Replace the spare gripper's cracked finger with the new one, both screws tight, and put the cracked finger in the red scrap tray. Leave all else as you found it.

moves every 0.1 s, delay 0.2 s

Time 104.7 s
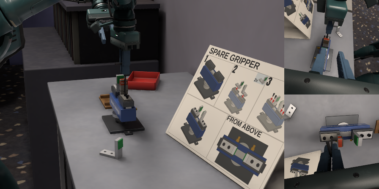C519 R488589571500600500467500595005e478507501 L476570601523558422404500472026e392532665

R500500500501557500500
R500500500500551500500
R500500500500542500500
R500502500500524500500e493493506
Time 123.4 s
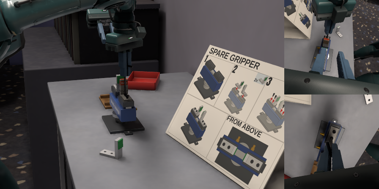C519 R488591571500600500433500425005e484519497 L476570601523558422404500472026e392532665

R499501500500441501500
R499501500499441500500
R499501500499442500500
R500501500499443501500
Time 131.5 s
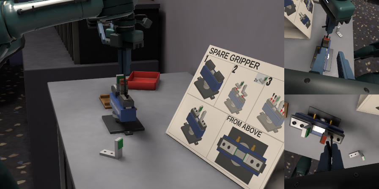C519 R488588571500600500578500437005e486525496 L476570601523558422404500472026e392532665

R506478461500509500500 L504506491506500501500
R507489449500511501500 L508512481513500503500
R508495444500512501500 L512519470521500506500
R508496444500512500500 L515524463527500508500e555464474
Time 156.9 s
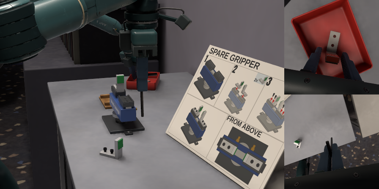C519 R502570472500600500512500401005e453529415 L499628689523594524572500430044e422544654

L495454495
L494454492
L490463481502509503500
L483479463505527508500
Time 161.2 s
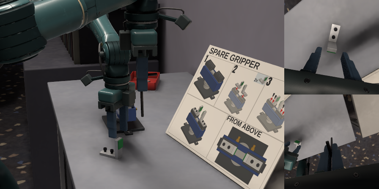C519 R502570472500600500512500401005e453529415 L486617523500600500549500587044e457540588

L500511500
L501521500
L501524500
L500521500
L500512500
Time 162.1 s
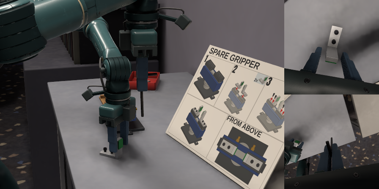C519 R502570472500600500512500401005e453529415 L486627523500600500549500587044e456546586

L500500500500500500461
hold
hold
hold
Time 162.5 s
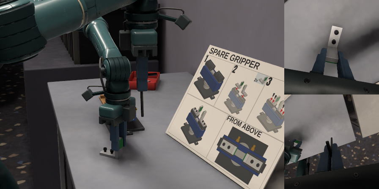C519 R502570472500600500512500401005e453529415 L486627523500600500549500587024e456547586

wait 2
L500490500
L500479500
L500467500
L500459501500499500500
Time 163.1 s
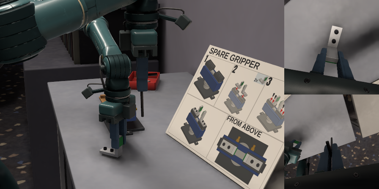C519 R502570472500600500512500401005e453529415 L486624523500600500549500587023e456546586

L499457505500498500500
L500460510500493501500e499474511
L501471519500477501500e497477519
L501481529500460500500
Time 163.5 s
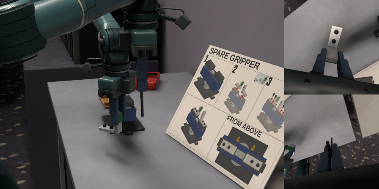C519 R502570472500600500512500401005e453529415 L486609523501600500547500588023e457536590

L501487535500452500500
L501490538500452501500
L500491539500451501500
L501490539500452500500e489485531
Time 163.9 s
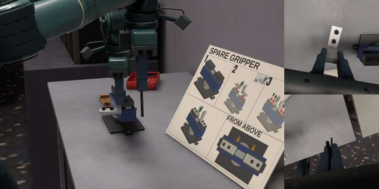C519 R502570472500600500512500401005e453529415 L487598537500600500488500599023e455527601

L501490539500452500500e487484530
L501490538500452500500e486486528
L501491539500451500500e485487527
L500491538499451501500e484488526
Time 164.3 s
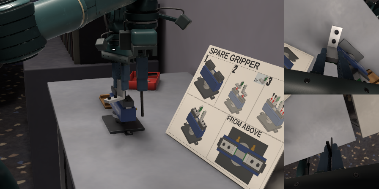C519 R502570472500600500512500401005e453528415 L487595552500600500430500572023e450521615

L501491538499452501500
L501494535500455500500
L500507525501468500500
L500519513500484500500
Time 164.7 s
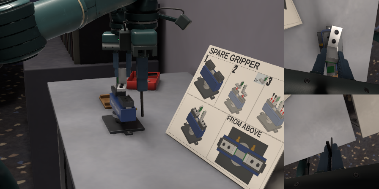C519 R502570472500600500512500401005e453529415 L487590572500600499400500495023e443516627

L501520505500494500500
L500515502
L500508500
L500503500500500500500
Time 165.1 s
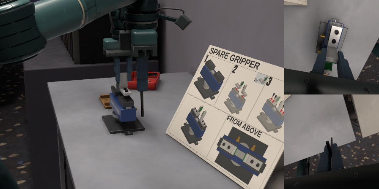C519 R502570472500600500512500401005e453529415 L487597577500600500404500472023e441518631

hold
hold
L500499499
hold
hold
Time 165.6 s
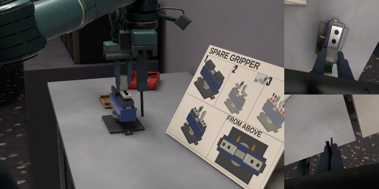C519 R502570472500600500512500401005e453529415 L487599577500600500404500472023e441519631

hold
L500502500
L500505501
L500506501
L500506500
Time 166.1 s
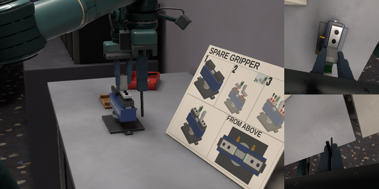C519 R502570472500600500512500401005e453529415 L487599577500600500404500472023e442519631

L500504499
L501502499
hold
hold
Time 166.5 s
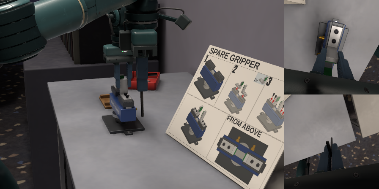C519 R502570472500600500512500401005e453529415 L487601577500600500404500472023e442520631

hold
R499501513500498500500 L500501500500500500519
R497501528500495500500 L500499500
R495501544500491500500 L500491500
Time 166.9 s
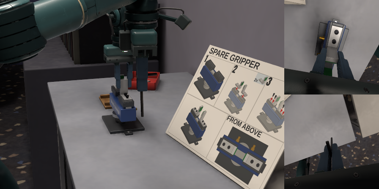C519 R502570472500600500513500401005e453529415 L487601577500600500404500472024e442520630

R493502555500489500500e530484530 L500479500
R493502560500488500500e532482536 L499467501e492481502
R493502560501488500500e531485540 L499459503498500499500e488479505
R493503560501488500500e529488543 L496463508492500497500
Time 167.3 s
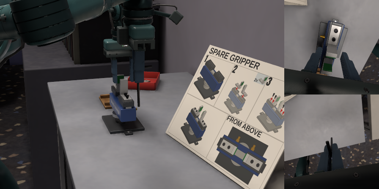C519 R499571493500600499527499404005e463524424 L487595577500600500404500472042e441518631

R493503560501489500500e527490547 L493472514484500496500
R492502562500489500500e525492551 L491480521477500494500
R492502561500488500500e521494554 L489486525473500493500
R493502561501488500500e516495554 L487488526471500492500
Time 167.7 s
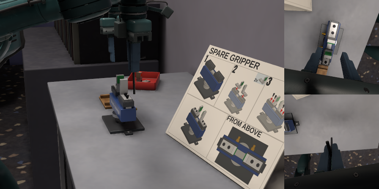C519 R496572520500600500543500410005e476518443 L485580581505598483404500472042e432513640

R493502560501488500500 L487488526472501492500
R493503559501488499500 L488487526472500492500
R494505557501489499500 L489487526472500493500
R495511547500491500500 L490489522477500494500
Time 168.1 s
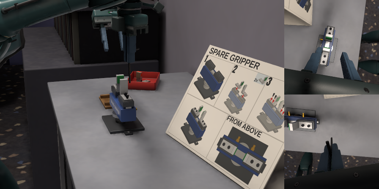C519 R492573547499600500559500419005e484516469 L479575593516581443404500472042e409526660

R497519532500493500500 L493492516484500495500
R499521516 L497496508
R501517504 L499499502498500500500
R501509499
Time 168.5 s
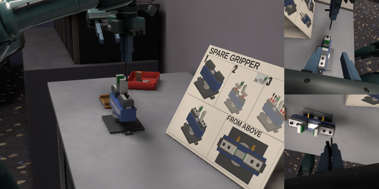C519 R490578564499600499568500427005e485519489 L476570601523559423404500472042e392536666

hold
hold
hold
hold
hold
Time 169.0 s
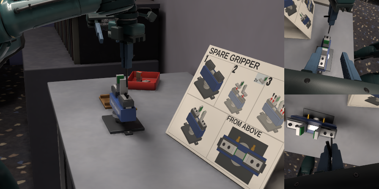C519 R490583565500600500569500427005e486522490 L476570601523558422404500472042e391537666

R501500499 L500501499500501500500
hold
hold
hold
R499509501e500501502
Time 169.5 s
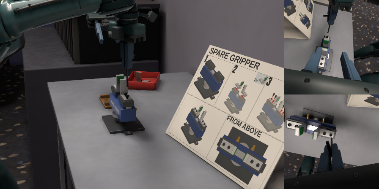C519 R490583565500600500569500427005e486522490 L476570601522558421404500473042e392537666

R499517502
R499515502
R500509501
hold
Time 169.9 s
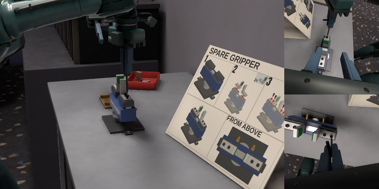C519 R490588565500600500569500427005e486523490 L476570601522558421404500472042e392537666

hold
hold
R499503500
R499505500
R500504500
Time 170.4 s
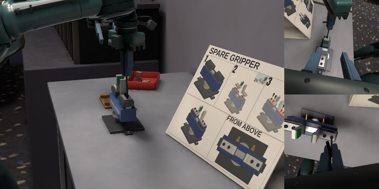C519 R490589566500600500569500427005e486524491 L476570601522558421404500472042e392537666

hold
hold
R500501500500524500500
R500500500500549500500
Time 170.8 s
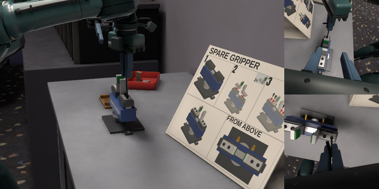C519 R490591565500600500569500427005e486524491 L476570601522558421404500472042e392537666

R500500499501557500500e498491500
R500500499501557500500
R500500499500557500500
R500501499500557500500
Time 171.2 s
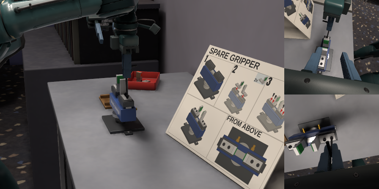C519 R490591565500600500517500401005e486522491 L476570601522558421404500472042e392537666

R500501499500557500500
R500500499500557500500e497490503
R500500499500558501500
R499500499500557500500
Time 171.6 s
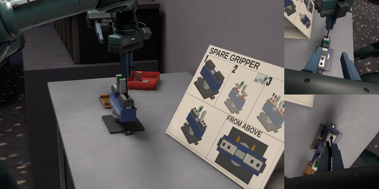C519 R490591565500600501435501424005e485520491 L476570601522558421404500472042e392537666

R499500499499558500500e495487504
R499500499499557501500
R499500499500557501500
R499500500500557500500
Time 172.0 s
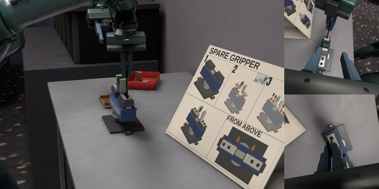C519 R490591565501600501400501502005e484515492 L476570601522558421404500472042e392537666

R499500500500557500500
R499500500500557500500e493487507
R500500500500557501500
R500500500500557501500
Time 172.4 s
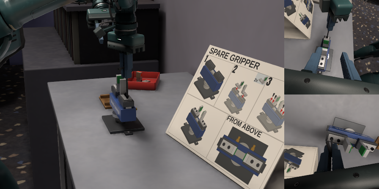C519 R490591565500600500438500578005e482510494 L476570601522558421404500472042e392537666

R500500500500558500500
R500500500500557500500e490485510
R500500500500557500500
R500500500499557500500
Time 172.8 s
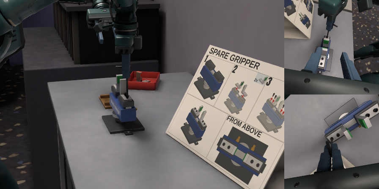C519 R490591565500600500510500600005e479505497 L476570601522558421404500472042e392537666

R500500500499557500500
R501500500500553500500
R501500499500533500500
R500500499
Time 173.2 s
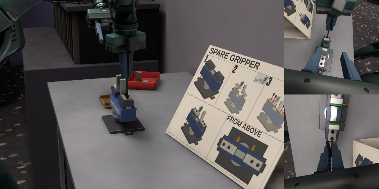C519 R490591565500600500588500547005e474499501 L476570601522558421404500472042e392537666

hold
hold
R500497500499494501500
R499494500499486501500
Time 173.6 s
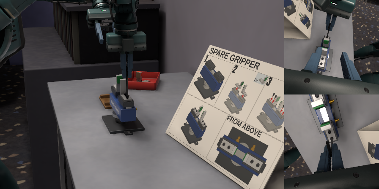C519 R490591565500600500598500519005e472497503 L476570601522558421404500472042e392537666

R499494499500468500500
R499497499500450500500
R499500500500444500500
R500500500500443500500
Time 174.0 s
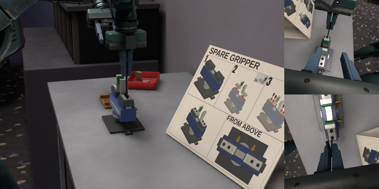C519 R490589565500600500590500544005e473498501 L476570601522558421404500472042e392537666

R500500499500443500500
R500500499500443499500
R500500499500442499500
R500499499500441500500e506510494
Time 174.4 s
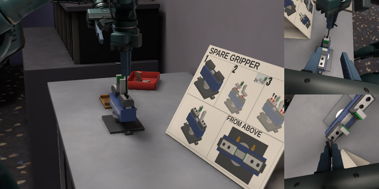C519 R489589565500600500534501594005e478504497 L476570601522558421404500472042e392537666

R500500499500442500500
R500500499499442500500
R501500499499442500500
R502500500500442500500
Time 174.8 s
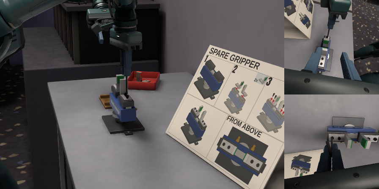C519 R489589565500600500439500579005e481509493 L476570601522558421404500472042e392537666

R501500500500442500500
R501500500500442500500e503508498
R501500501500442500500
R500499501499442500500
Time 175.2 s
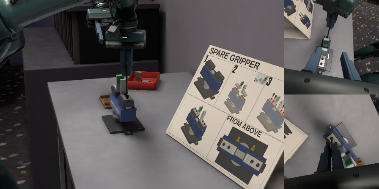C519 R490589564500600500401500513005e484515491 L476570601522558421404500472042e392537666

R500500500499441500500
R501500501500442500500
R501500501500442500500e502506500
R500500501499443500500
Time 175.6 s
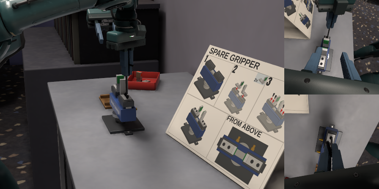C519 R490589565500600500436500423005e485519491 L476570601522558421404500472042e392537666

R499500502499442500500
R500500502500442500500
R500500501500448500500
R500500500500459500500
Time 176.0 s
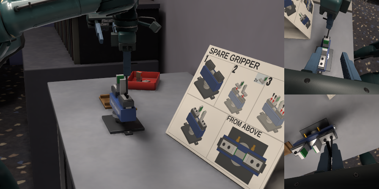C519 R490589565500600500519500402005e486522491 L476570601522558421404500472042e392537666

R500501500500476500500
R500503500500492500500
R500503500
hold
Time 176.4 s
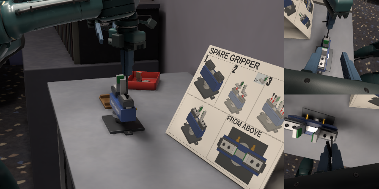C519 R490589566500600500572500431005e487525490 L476570601522558421404500472042e392537666

hold
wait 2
R500503500
R500505500
R500504500
